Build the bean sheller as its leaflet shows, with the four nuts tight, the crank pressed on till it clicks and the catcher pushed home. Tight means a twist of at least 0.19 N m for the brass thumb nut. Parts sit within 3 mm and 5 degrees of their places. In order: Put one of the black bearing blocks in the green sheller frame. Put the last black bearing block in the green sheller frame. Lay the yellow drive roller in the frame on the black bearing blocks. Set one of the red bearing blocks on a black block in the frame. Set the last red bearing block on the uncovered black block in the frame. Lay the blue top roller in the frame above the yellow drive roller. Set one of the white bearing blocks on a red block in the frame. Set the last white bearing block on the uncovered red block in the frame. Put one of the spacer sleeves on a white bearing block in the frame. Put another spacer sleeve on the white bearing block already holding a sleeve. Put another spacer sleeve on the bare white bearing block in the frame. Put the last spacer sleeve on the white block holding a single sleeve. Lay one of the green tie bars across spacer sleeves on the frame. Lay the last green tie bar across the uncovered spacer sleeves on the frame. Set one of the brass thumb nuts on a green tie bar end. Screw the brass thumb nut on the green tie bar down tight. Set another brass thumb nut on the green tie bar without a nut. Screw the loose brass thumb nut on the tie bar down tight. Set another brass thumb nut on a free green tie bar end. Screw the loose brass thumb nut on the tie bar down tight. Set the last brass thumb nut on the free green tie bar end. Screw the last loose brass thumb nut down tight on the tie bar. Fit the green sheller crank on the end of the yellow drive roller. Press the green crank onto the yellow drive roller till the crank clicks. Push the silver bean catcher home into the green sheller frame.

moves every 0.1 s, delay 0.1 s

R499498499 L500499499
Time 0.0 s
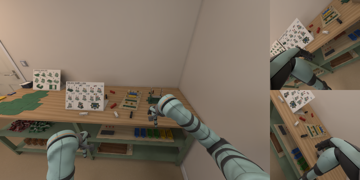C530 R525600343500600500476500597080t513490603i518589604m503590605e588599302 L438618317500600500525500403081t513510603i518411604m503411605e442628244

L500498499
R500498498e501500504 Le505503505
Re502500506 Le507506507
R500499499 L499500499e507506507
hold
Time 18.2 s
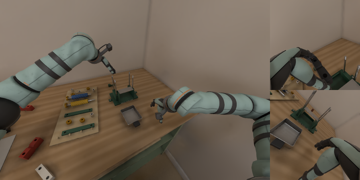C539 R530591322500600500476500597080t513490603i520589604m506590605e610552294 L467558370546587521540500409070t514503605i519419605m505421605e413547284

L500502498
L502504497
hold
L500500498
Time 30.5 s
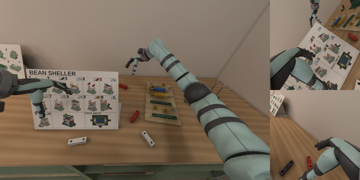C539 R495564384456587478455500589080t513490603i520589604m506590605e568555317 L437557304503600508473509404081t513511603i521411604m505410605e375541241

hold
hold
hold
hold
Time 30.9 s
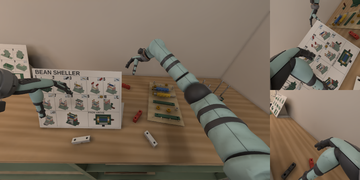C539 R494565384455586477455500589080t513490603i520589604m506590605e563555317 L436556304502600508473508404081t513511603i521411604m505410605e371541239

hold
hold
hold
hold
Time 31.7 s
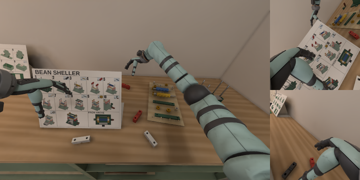C539 R493568384455587477455500589080t513490603i520589604m506590605e564556317 L436557304503600508473508404081t513511603i521411604m505410605e371541238

R494542493
R493544493
R491544493
R483540494
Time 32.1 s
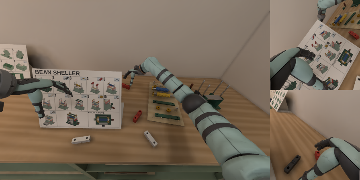C539 R490587381455587478455500589080t513490603i520589604m506590605e565568315 L436557304503600508473508404081t513511603i521411604m505410605e371541238

R476536496
R475527497
R478518498
R488509499
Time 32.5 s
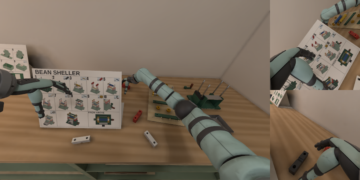C539 R480602380456587477455500589080t513490603i520589604m506590605e559575313 L436557304503600508473508404081t513511603i521411604m505410605e372541238

R497502498
R501498498501500500500
hold
R501500499
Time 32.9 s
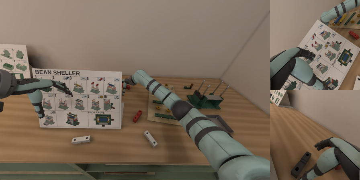C539 R478604380456587478455500589080t513490603i520589604m506590605e556576313 L436557304503600508473508404081t513511603i521411604m505410605e371541238

R496509498
R491518496
R490519494500499500500
R492516494
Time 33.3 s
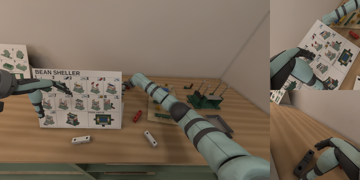C539 R475609379456587478454500589080t513490603i520589604m506590605e554578312 L436557304503600508473508404081t513511603i521411604m505410605e371541238

R496508495
R500501497
hold
hold
hold
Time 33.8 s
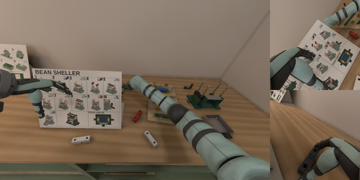C539 R474613378456587477454500589080t513490603i520589604m506590605e552580311 L436557304503600508473508404081t513511603i521411604m505410605e371541238

hold
R500499500
hold
hold
hold
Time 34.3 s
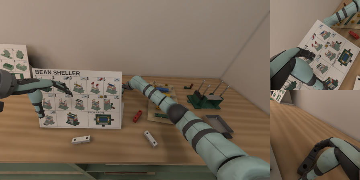C539 R473613379456587477454500589080t513490603i520589604m506590605e552580311 L436557304503600508473508404081t513511603i521411604m505410605e372541238

Rt500504501i500492501m500495500
hold
R501498499t500504501m500495500
Rt500504501i500499500m500495500
Rt500502500i500501500m500495500
Rm500495500
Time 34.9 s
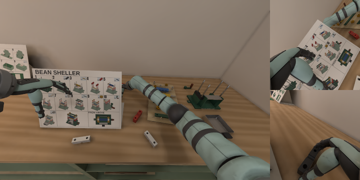C539 R473613379456587477454500589077t513493604i520582605m505584605e552580312 L436557304503600508473508404081t513511603i521411604m505410605e371541238

Rm500499500
Rt500509502i500495501m500497500
Rt500518502i500491501m500493500
Rt500524502i500488501m500489500
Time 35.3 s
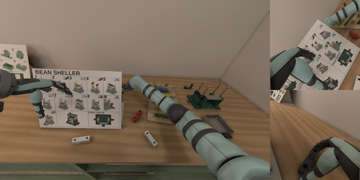C539 R473613379456587477454500589075t513495604i520583605m505581605e552580312 L436557304503600508473508404081t513511603i521411604m505410605e371541238

R503493499t500522502
R505485498t501521501i499487501m500488499
R513476498
R525468499
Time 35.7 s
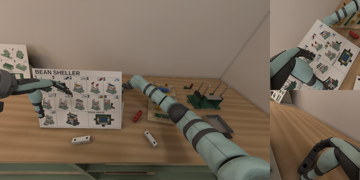C539 R474611378456587477454500589070t512498605i520581605m506580605e553579312 L436557304503600508473508404081t513511603i521411604m505410605e372541238

R532463499
R535460499
R535459499499500500500
R533458499
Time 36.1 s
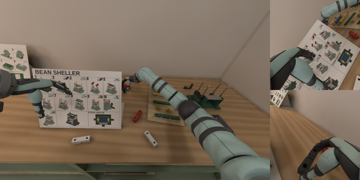C539 R486596379456587478454499589070t513498605i520581605m506580605e564575313 L436557304503600508473508404081t513511603i521411604m505410605e371541238

R532458499
R533457499
R533458499
R533458499
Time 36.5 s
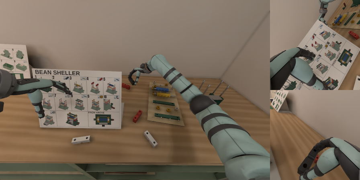C539 R501578379456587477454500589070t513498605i520581605m506580605e574566314 L436557304503600508473508404081t513511603i521411604m505410605e371541238

R537464498500501500500
R543473497500503500500
R547484496500505500500
R551492496500506500500
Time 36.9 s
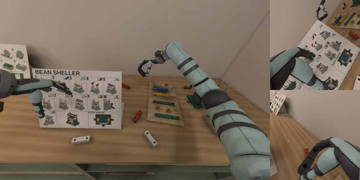C539 R517563378455587479456500590070t513498605i520581605m506580605e584559312 L436557304503600508473508404081t513511603i521411604m505410605e371541238

R552498496499506500500
R552499496499506500500
R551499495500506500500
R551499495500507500500
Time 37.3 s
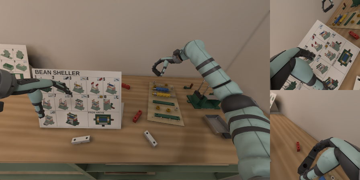C539 R539562377453587482465500594070t513498605i520581605m506580605e598558304 L436557304503600508473508404081t513511603i521411604m505410605e371541238

R551499495500507500500
R551499495500506499500
R547499495500506499500
R539499496500505500500
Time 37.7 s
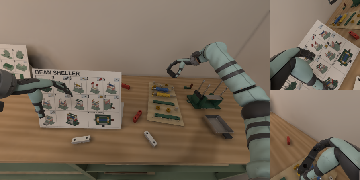C539 R562562376452587488475500597070t513498605i520581605m506580605e610556295 L436557304503600508473508404081t513511603i521411604m505410605e371541238

R526498497500503500500
R511498498
hold
hold
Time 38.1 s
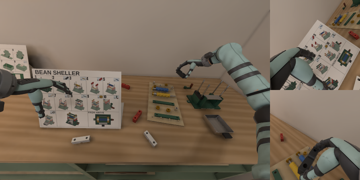C539 R574562375451587490480500598070t513498605i520581605m506580605e614555291 L436557304502600508473508404081t513511603i521411604m505410605e371541239

hold
hold
hold
R498498498
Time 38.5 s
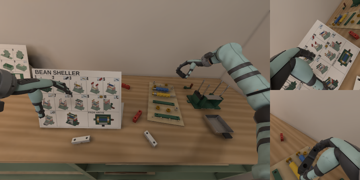C539 R574562375451587490479500598070t513498605i520581605m506580605e614555291 L436557304502600508473508404081t513511603i521411604m505410605e371541238

hold
hold
hold
B500497499
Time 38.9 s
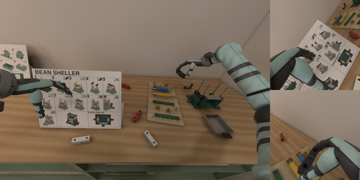C539 R573562375451587490479500598070t513498605i520581605m506580605e614555291 L436557304502600508473508404081t513511603i521411604m505410605e371541238

B498487496
B496473491
B495460487
R510502500 B494450483
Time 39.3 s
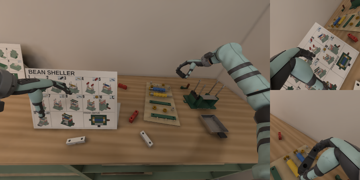C539 R574561375452587490480500598070t513498605i520581605m506580605e614555291 L437557304503600508473509404081t513511603i521411604m505410605e372541238

B492444481
B491441480
B492442480
B493447482
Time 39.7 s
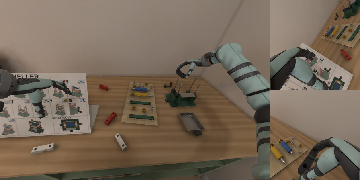C539 R573563375451587490479500598070t513498605i520581605m506580605e609555291 L436556304502600508473508404081t513511603i521411604m505410605e367541237

B494455485
B495466488
B497480492
hold
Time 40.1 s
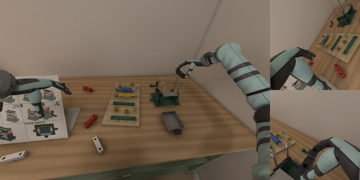C539 R572563375451586490479500598070t513498605i520581605m506580605e610555291 L435556304502600508473508404081t513511603i521411604m505410605e367541237

hold
Rt502520501m499490500
hold
hold
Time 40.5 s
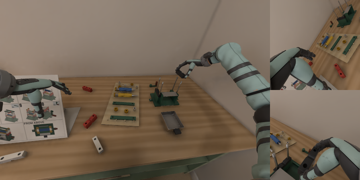C539 R573562375452587490479500598070t513498605i520581605m505580605e615555291 L436557304503600508473508404081t513511603i521411604m505410605e372541238

hold
hold
hold
hold
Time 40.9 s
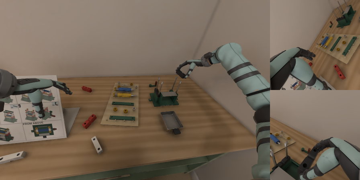C539 R573562375451587490479500598070t514498605i520581605m505580605e613555291 L436556304502600508473508404081t513511603i521411604m505410605e371541238

Rt499520501
R500499499
R502502499
R502503499
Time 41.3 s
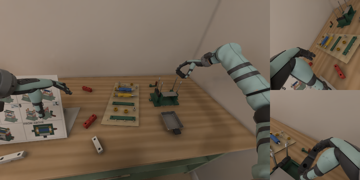C539 R574563375451587490479500598070t513498605i520581605m505580605e614555291 L436557304503600508473508404081t513511603i521411604m505410605e371541238

hold
hold
R501500498501501504500
R502502498502501507500
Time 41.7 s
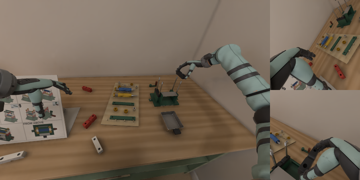C539 R574564375450586490480499598070t513498605i520581605m505580605e614556291 L436557304502600508473508404081t513511603i521411604m505410605e371541238

R501506498501501505500
R500511498500500502500
R499510499
R499508499
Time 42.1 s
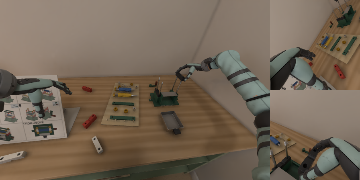C539 R574568375445583492481497598070t513498605i520581605m505580605e615559289 L436557304502600508473508404081t513511603i521411604m505410605e371541238

R500503498
hold
hold
hold
R499501499500500501500
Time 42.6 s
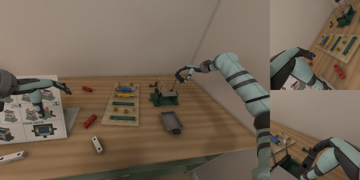C539 R574569375445583492480497598070t513498605i520581605m505580605e616561288 L436557304502600508473508404081t513511603i521411604m505410605e371541238

R499503499
R500504499501501501500
R500505499
R500505498500500500500t499519501m501489500
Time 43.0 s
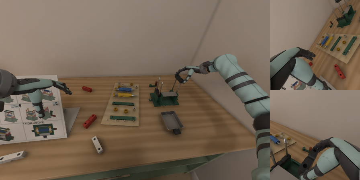C539 R574571375444582492481496598070t513498605i520581605m505580605e616562288 L436557304502600508473508404081t513511603i521411604m505410605e371541238

R499504498
R499502499
hold
hold
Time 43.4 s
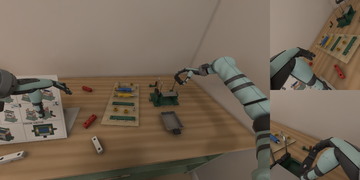C539 R574574375444582492481497598070t512498605i520581605m506580606e616563287 L436557304502600508473508404081t513511603i521411604m505410605e371541238

hold
R500509498500500499500
R500521498501500498500
R500527499501501498500t502519501m499489499
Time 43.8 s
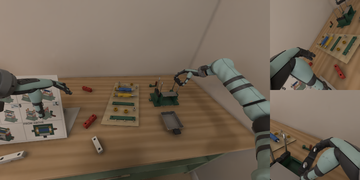C539 R574577375445583492481497598070t511498605i520581605m506580606e616564287 L436557304502600508473508404081t513511603i521411604m505410605e371541239

R500527499500501498500
R500522498500500498500
R500517498
R500516499500500501500
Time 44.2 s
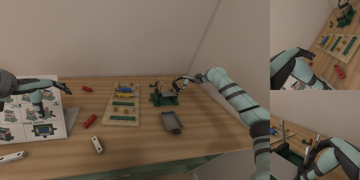C539 R575588375447584493482497598070t513497605i520580605m505579605e616570285 L436557304502600508473508404081t513511603i521411604m505410605e371541238

R500518499
R500517499500500501500
R499514499500500502500
R499507498
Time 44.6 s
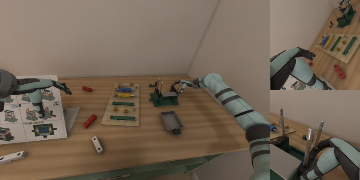C539 R575597375445583493482497598070t513497605i520580605m505579605e615574284 L436557304502600508473508404081t513511603i521411604m505410605e371541238

R499501498
hold
R500498499
Rt501515501i499492501m500493500
Rt500505501i500497500m500498500
Rt500499500i500501500m500501500
Rt500499500i500501500m500501500
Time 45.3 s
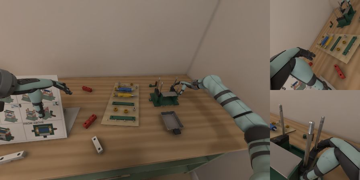C539 R575598375444583493482496598072t513495604i520581605m505580605e615576284 L436557304502600508473508404081t513511603i521411604m505410605e371541238

Rt500499500i500502500m500502500
Rt500499500i500502500m500502500
Rt500496499i500504500m500507500
Rt500495499i500506499m500508500
Rt500496499
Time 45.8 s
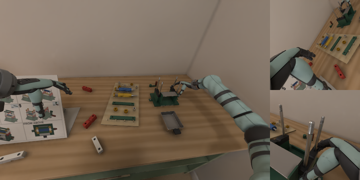C539 R575598375444583493482496598080t512492604i520586605m505585605e615576284 L436557304502600508473508404081t513511603i521411604m505410605e371541238

hold
R500497499
R506488499
R511477500
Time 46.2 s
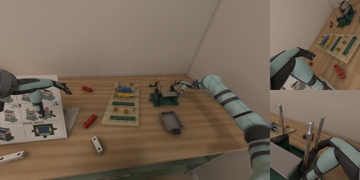C539 R575597375444583493482496598080t512489603i520589604m505590605e615576284 L436557304502600508473508404081t513511603i521411604m505410605e371541238

R510464500
R506454499
R502449499
R500449499
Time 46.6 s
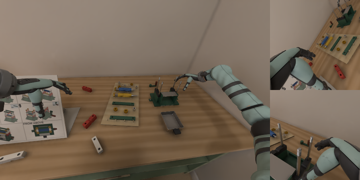C539 R579581376445583493482496598080t512489603i520589604m505590605e616568285 L436557304502600508473508404081t513511603i521411604m505410605e371541238

R499455499
R499464498
R500478498
hold
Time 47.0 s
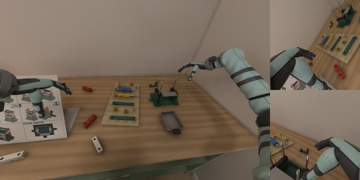C539 R579564376445583493482496598080t512489603i520589604m505590605e616558288 L436557304502600508473508404081t513511603i521411604m505410605e371541238

hold
hold
hold
R483499498500501497500t500503501i500494501m500497500
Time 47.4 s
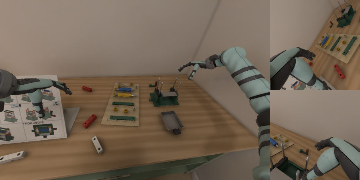C539 R579563376444583493482496598080t512489603i520589604m505590605e615557289 L436557304502600508473508404081t513511603i521411604m505410605e371541238

R465499498500502494500t500508501i500488501m500491500
R453499498501503493500t500512501i500485501m500488500
R446499498501503492500t500512501i500487500m500488500
R444499498501503491500t500512500i500495500m500488500
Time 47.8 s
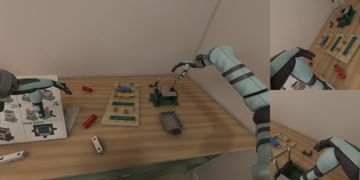C539 R563564375452588495485498599067t513498605i520576605m505580605e614556291 L436557304502600508473508404081t513511603i521411604m505410605e371541239

R444499498501503491500t500510500i500495500m500494500
R444499498501503492500t500504500m500495500
R444499498501503492500i500499500m500499500
R444500498500503491500t500503500i500498500m500497500e460499528
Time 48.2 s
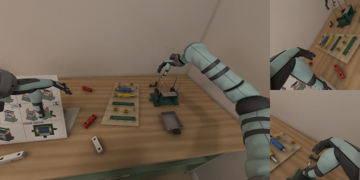C539 R539565375464593497489499599050t513508605i520570605m505571605e604554300 L436557304502600508473508404081t513511603i521411604m505410605e371541238

R444500498500503491500t500501500i500499500
R445503498501503492500t500502500i500498500
R446507498501503491500t501508499i500495499m500495499
R449515498501503491500t500502500i500499500m500499500
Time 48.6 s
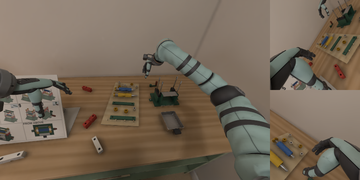C539 R515567375477597499494500600047t513509605i520568605m505569605e587552311 L436556304502600508473508404081t513511603i521411604m505410605e371541238

R452523498501503491500t500499500i500501500
R457531498500503491500
R462537499500503491500t500498500m500501500
R467541499500503492500
